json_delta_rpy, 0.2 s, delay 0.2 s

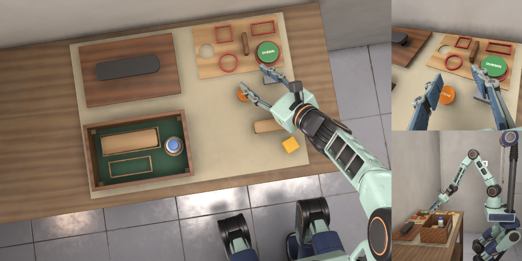R 582 19 83, 67 38 -63, 50 -87 0, 60. Base. Camera 389 236 1406, 7 -3 -100, -22 -98 1

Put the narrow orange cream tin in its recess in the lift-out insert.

{"arm": {"position": {"x": -5.4, "y": 3.9, "z": -7.4}, "rotation": {"roll": -0.1, "pitch": 0.2, "yaw": 0.2}}}
